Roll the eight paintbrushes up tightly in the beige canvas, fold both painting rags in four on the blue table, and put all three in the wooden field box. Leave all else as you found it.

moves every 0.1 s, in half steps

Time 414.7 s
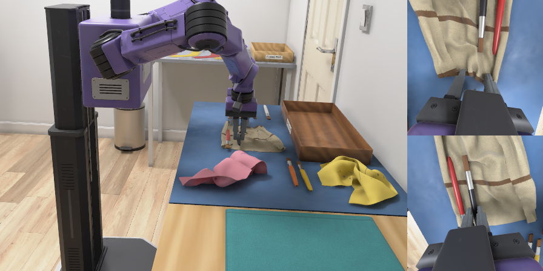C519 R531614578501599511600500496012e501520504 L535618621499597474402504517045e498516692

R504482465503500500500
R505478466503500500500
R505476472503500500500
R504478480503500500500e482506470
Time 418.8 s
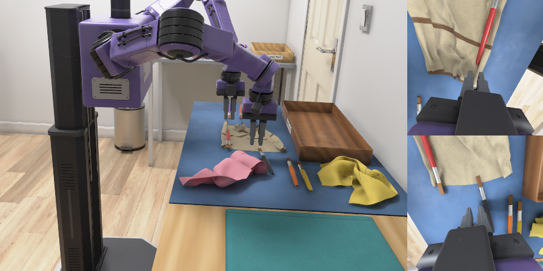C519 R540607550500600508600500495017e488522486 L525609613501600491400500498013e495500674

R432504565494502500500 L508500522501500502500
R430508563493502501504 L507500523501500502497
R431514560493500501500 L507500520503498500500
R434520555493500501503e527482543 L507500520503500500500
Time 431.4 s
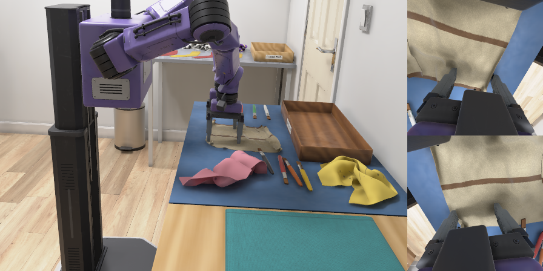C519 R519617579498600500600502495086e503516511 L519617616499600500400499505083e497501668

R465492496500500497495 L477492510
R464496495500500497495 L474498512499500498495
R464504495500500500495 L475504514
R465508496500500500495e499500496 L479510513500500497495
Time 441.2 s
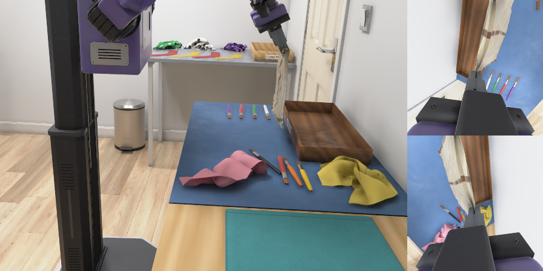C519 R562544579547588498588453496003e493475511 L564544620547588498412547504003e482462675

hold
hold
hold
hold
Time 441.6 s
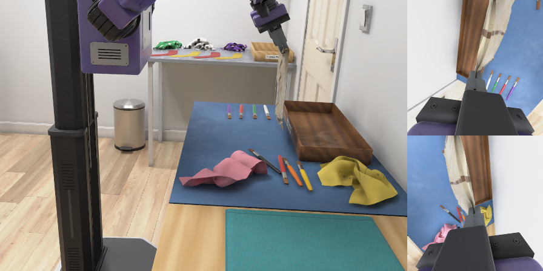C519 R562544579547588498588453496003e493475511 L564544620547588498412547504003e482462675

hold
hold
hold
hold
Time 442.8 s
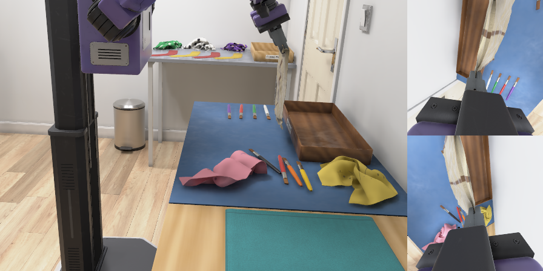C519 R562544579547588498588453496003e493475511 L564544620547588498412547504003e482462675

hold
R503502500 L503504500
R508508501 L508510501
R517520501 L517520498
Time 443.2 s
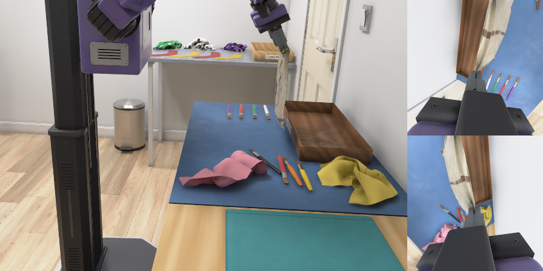C519 R562544579547588498588453496003e493475512 L564544620547588498412547504003e483463675

R524532500 L526532499
R530548498 L530548498e534524487
R527562498 L527562498e537526484
R510570499 L510570499e527520482
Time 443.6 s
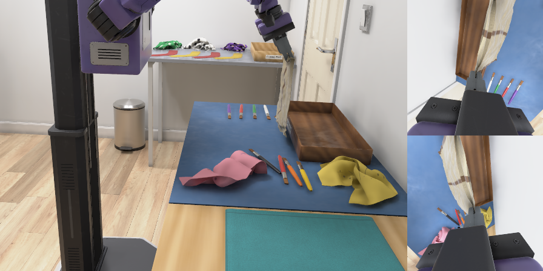C519 R567551579547588498588453496003e496479513 L569551620546589498412546504003e488466673

R487572501 L487572501e514510480
R457564503 L457564503e497494481
R435552504 L433552502e481480482
R419544504 L419542504e472472480
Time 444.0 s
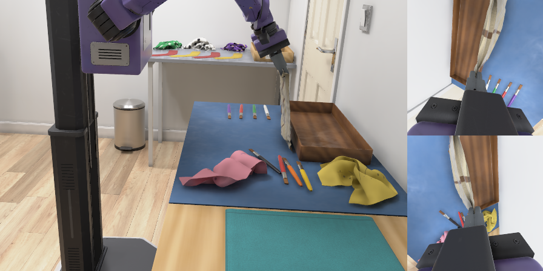C519 R562563580547588498588453496003e498481514 L564563620547588498412547504003e488466670

R415542505 L415542505e469472474
R418546503501500502500 L419546504e472476468
R423552503500500503500 L423554506e480480459
R429560504501500504500 L429560504500500503500e486486451
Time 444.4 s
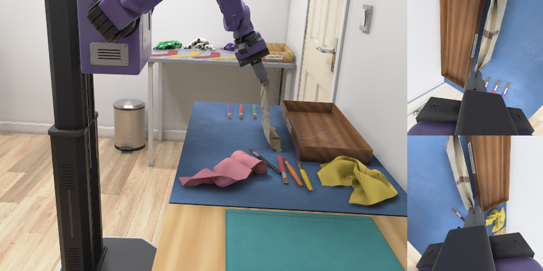C519 R548570580547588498588453496003e497479513 L550570621547588498412547504003e484462664

R432564504 L432564504501500504500
R433568505501500504500e517516517 L433566502
R435568504e520520520 L435568504501500504500
R435568504500500503500e524524524 L435570504
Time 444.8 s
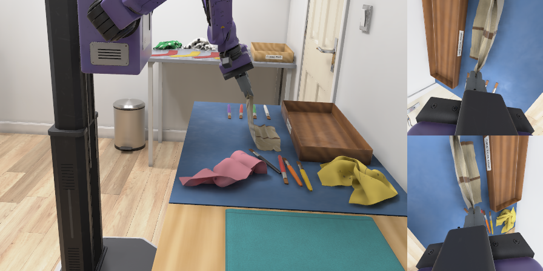C519 R538580581546589499589454496003e499481516 L540580621546589498411546504003e483461654

R437568504500500503500e525526526 L435570504
R436568505 L435568504498500504500
R435568504500500506500 L435568504
R435568504 L436566503498500504500
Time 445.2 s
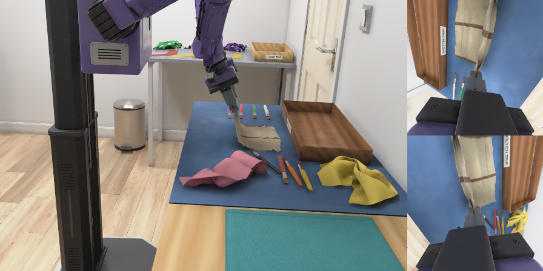C519 R526593581544590498590456496003e503486522 L528593622544590498410544504003e490467654

R433566502500498506500 L433568502501500504500
R433568502e529548536 L435566501501500504500
R433566502501500504500e527554534 L433568502501500504500
R437564504501500504500e526556533 L436564503500500506500
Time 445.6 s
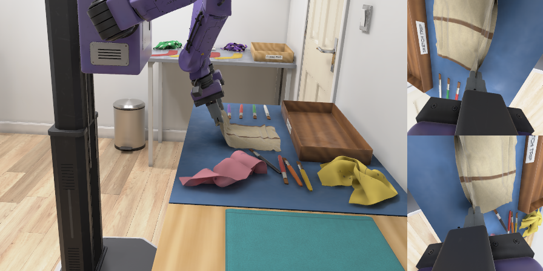C519 R515605582541591498591459496003e508493528 L517605622541591498409541504003e498477654

R442560503501500507500 L442560503500500506500
R450552504 L450552504500500506500
R457542503500500506500 L459542501
R470530502 L470530502500500503500
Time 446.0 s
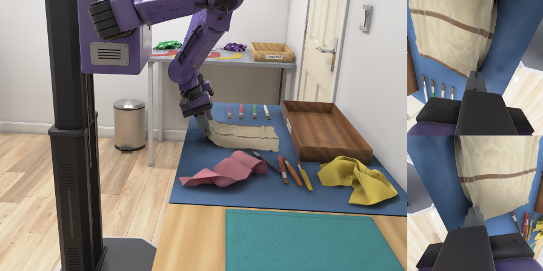C519 R506614582539592499592461496003e511501533 L508614622539592498408539504003e504487652

R480520501 L480520501
R490510501 L490510501
L494504500
hold
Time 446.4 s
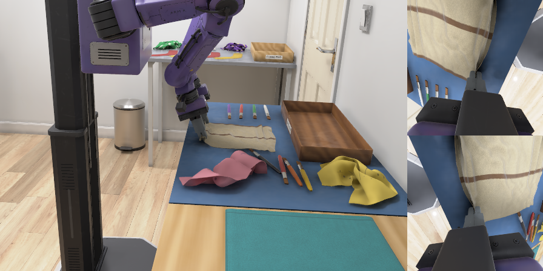C519 R503617582538593498593462496003e512503535 L505617623538593498408538504003e506490651

hold
hold
R500500500500500500510 L500500500500500500510
R500500500500500500509 L500500500500500500509
hold
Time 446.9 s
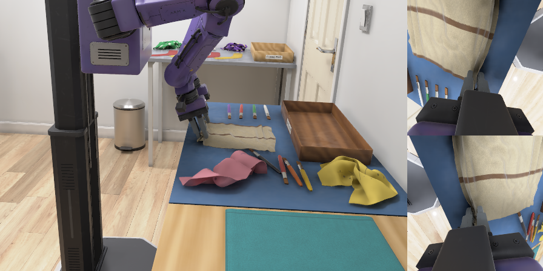C519 R503617582538593499593462496013e512503535 L505617623538593498408538504013e506490651

hold
R497500500501500502500 L498500501500500503500
R489498499502500511500 L489498502501500513500
R479496500501500523503 L480496501503500521500
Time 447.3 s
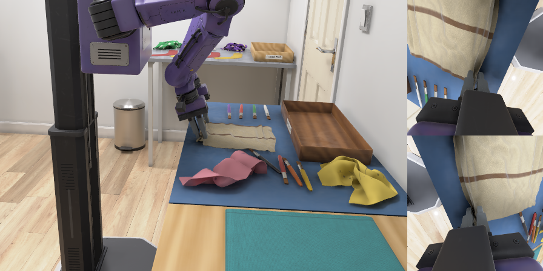C519 R502617582535594499594465496012e512503534 L504617623534594498406534504012e506489652

R482488500500498521500 L480488501501500520503
R489480496500494516500 L487482503500500516500
R507466486499490511497e486466454 L498468515499500511500
R525456473499486511500 L509460532499500511500
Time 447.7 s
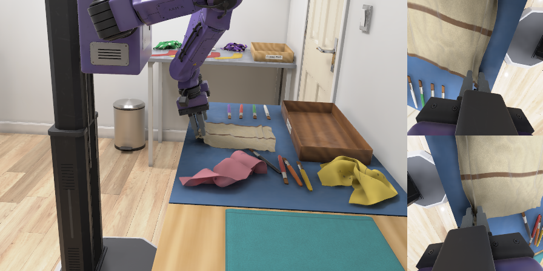C519 R501613581525597500597475500012e510499530 L502613624526597499403526504015e503483653

R544456459499484511504 L518456548501500513500
R558462447499484511506 L528462560502500511500
R568470441499486511500 L537470566501500510503
R574478438498488510500e464480425 L542478572501500510504
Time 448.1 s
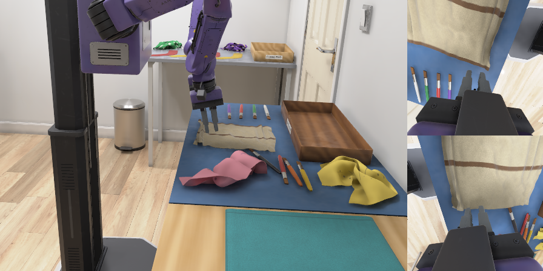C519 R511606572519598501598481508018e505492516 L507607634519598499402519504019e496473658

R577486439498488510500 L546484574501500510500
R577490439498488510500 L547490576501500510500
R577494439499488508500 L546494574502498509500
R577498439498488507504e481516453 L546498574502500509503
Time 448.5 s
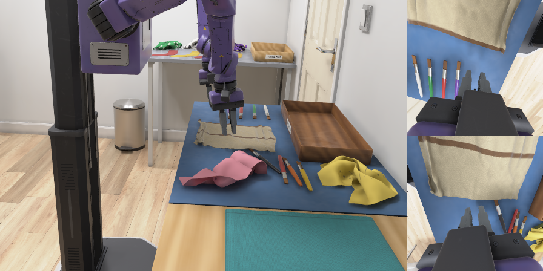C519 R522605564514599501598486514018e500491505 L514605645514599499401514504019e492469655

R577502439498488507500e485524455 L546502574502500509500
R577506439497486508500 L547506573501500507500
R578512440498486510500 L547512573501500510500e524532476
R576516441498486510500 L546516571501500510500e531538487
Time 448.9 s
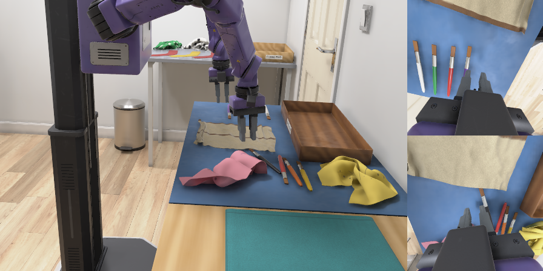C519 R537606552508600501597492523022e498496499 L522607659508600499400508504022e493472647

R570524447499484511500 L541524568502500511500
R560528453499484511503 L534530555502500511503
R541528467498486510500 L524530537501500510500
R523524480498488507500 L514524522501500507500
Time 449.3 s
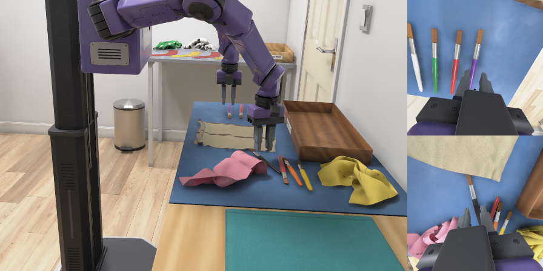C519 R547611545501600501595499531025e500503497 L528611668501600499400502505025e499480645

R509514492 L506516510
hold
hold
hold
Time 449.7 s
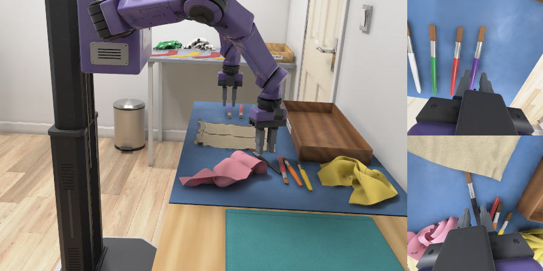C519 R547612544500600500594500534025e501504498 L528613669501600500400501504025e501482645

hold
R502514499 L500510500
R502526499 L498522501500498500500
R502538496500498500500 L498532501
R503536495 L501534502
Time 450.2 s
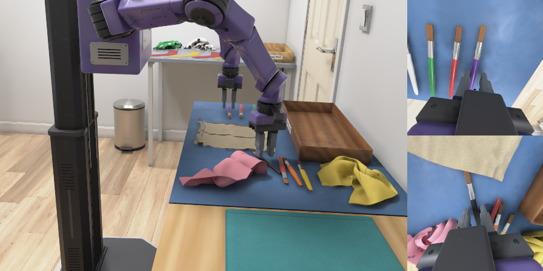C519 R548615544500600500594500534025e502506499 L528616669501600500400501504025e502484646

R502528496 L501524502
hold
hold
hold
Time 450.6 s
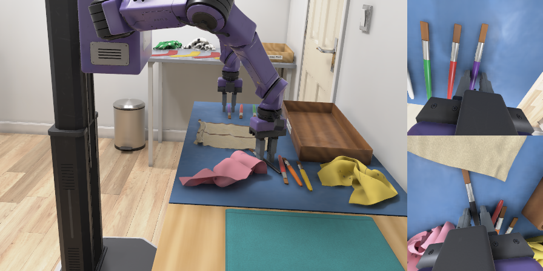C519 R548619543500600500594500534025e503508500 L528619669501600500400501504025e504486647

hold
hold
R500500500500500500497 L500500500500500500497
hold
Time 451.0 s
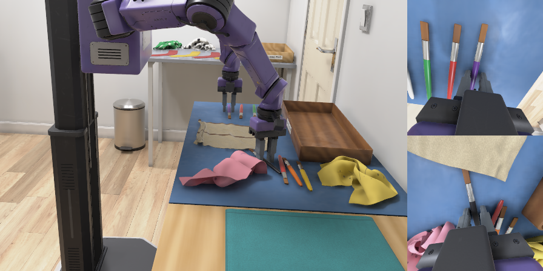C519 R548619543500600500594500534024e503508500 L528619669501600500400501504022e504486647

R500498500500500500497 L500500500500500500497
R500498500500500500497
R500500500500500500497 L500500500500500500497
R500500500500500500497
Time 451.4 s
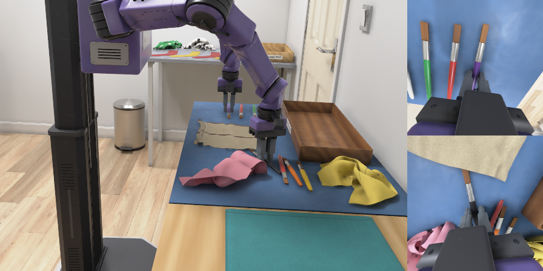C519 R548619543500600500594500534018e503508500 L528619669501600500400501504016e504486647

R500500500500500500497 L500500500500500500497
R500500500500500500497
R500500500500500500497 L500500500500500500497
hold
R500500500500500500497 L500500500500500500497
R500500500500500500497 L500500500500500500497
R500500500500500500497 L500500500500500500497
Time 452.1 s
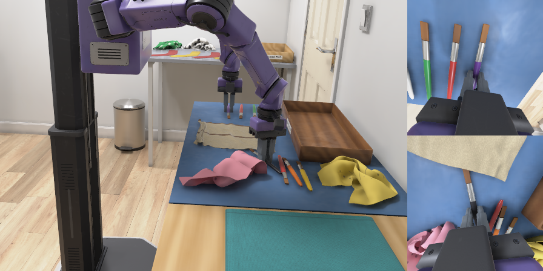C519 R548619543500600500594500534013e503508500 L528619669501600500400501504013e504486647

hold
R500500500500500500497
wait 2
Le499494517
Le501492531
Le500490540
R499498498 L500496500e499488535
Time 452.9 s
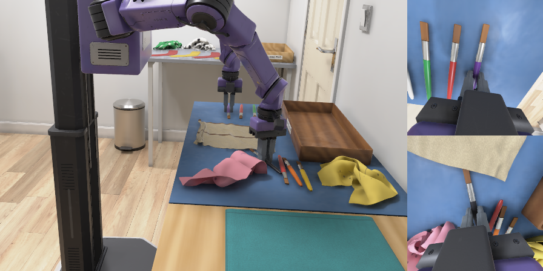C519 R548619543500600500594500534013e503508500 L528619669500600500400500504013e504485651

R499494493 L500484500
R497486487e488496484 L500468497
R494476481 L500448494
R490468482500504500500 L501434492
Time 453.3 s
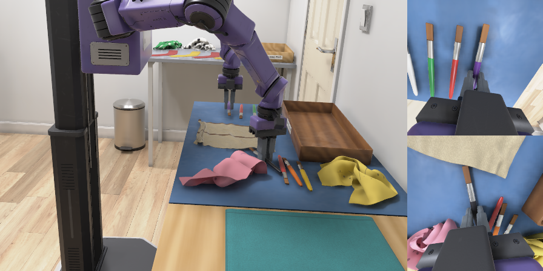C519 R548617542500600500594500535013e501508497 L529616669501600500400501504013e502482652

R488464486500510500500 L502428487
R488466492500514500500 L503428482
R490466495500516500500 L503430476e455458457
R493468495500518500500 L502434472e455462460
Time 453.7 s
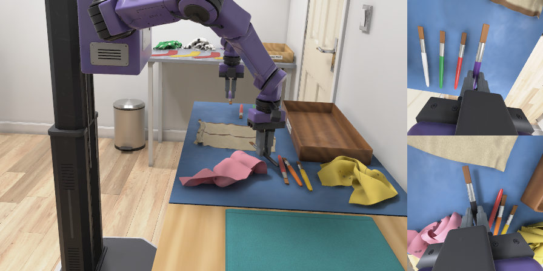C519 R546611540500600500596499528013e498503495 L529602666501600500400501504013e494474645

R495470497500516500500 L501444470e460468466
R497476500500512500500 L499458474e469476479
R497484500 L501476483
R500494500
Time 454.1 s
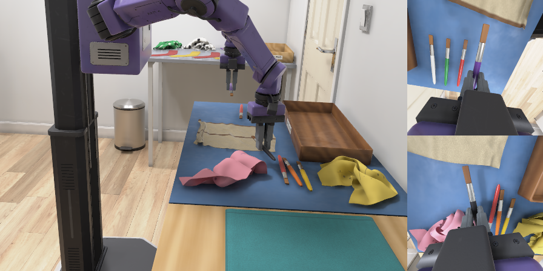C519 R545607539501600501598499521013e496500494 L529594662501600500400501504013e488469640

hold
hold
R500500500
hold
L500500497499502498500
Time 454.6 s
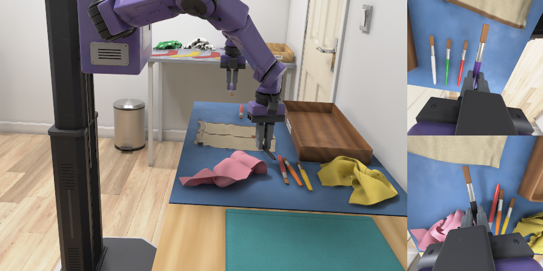C519 R545607539500600501598499520013e496500494 L529594661501600500400501504013e488469640

L502500493499502496500
L504500483498502489500
L508500472497500479500
L511500461494500468500
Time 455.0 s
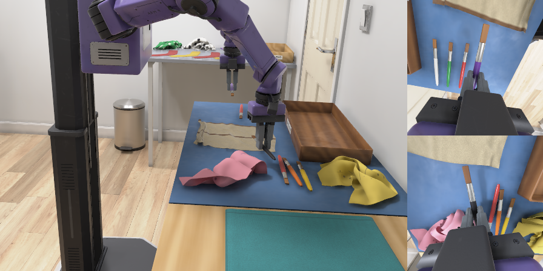C519 R545607539500600500598500521013e496500494 L530594659506600499400506505013e487467642

L512500453493502461500
L512500447492502457500
L510500444493502456500
L507498444493502456500e518526670
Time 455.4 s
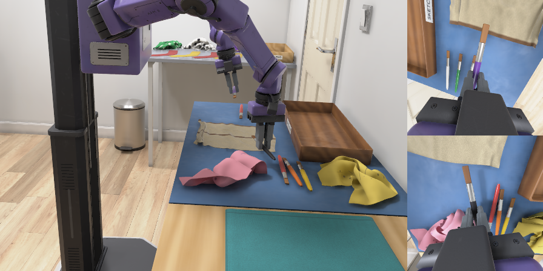C519 R545607539500600501598499521013e496500494 L532595650529596495405529505013e487464660

L507498444492502454500e526552655
L507496444492502454500e532568626
L505496442491502453500e541576589
L502496435493500471500e537550524
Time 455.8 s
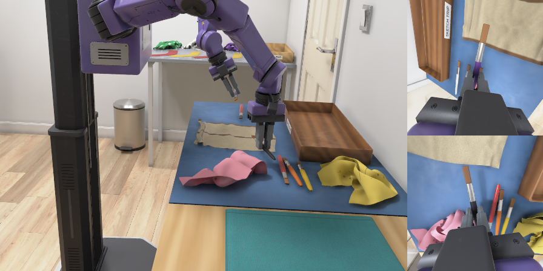C519 R545606539500600500598499521013e496500494 L533594641553585491415553504013e491473682

L497500426498500501500
L492506417504500526500
L486512411507500542500
L480516414507498542500
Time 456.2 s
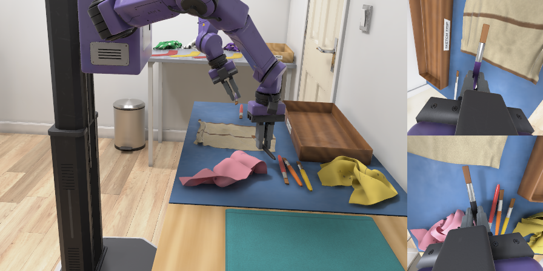C519 R545607539500600500598500521013e496500494 L532595628546588492412547504013e494472668

L480516425506498537500e465472332
L482514434503498531500e482496394
L479518433503498531500
L470526428504498539500e555554526
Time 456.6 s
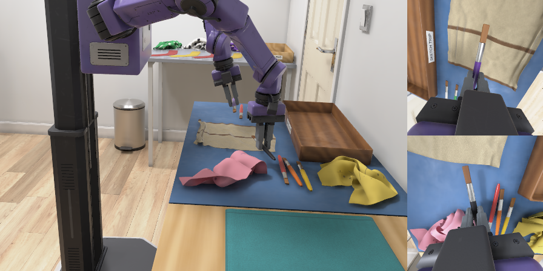C519 R545606539501600501598499521013e496500494 L529598616528596496404528504013e491470647

L462530429506498543500e567570540
L461528433506500540500e559572525
L464522446503500531500
L471516461503500521500
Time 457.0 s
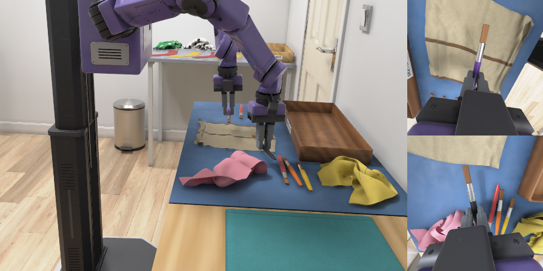C519 R546607540500600500598500521013e496500494 L524602606508600499400508504013e501481652

L483508478501498513500
L492504491
L497502497500500503500
hold
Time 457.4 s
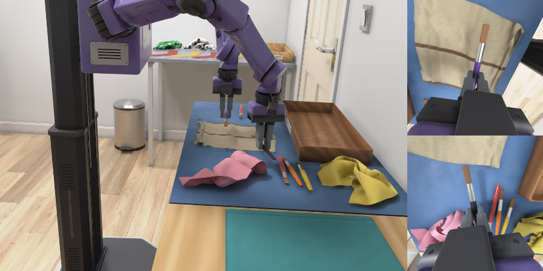C519 R545606539500600500598499521013e496500494 L521604602500600500400500504013e503484652

hold
hold
L496508498
L490520498
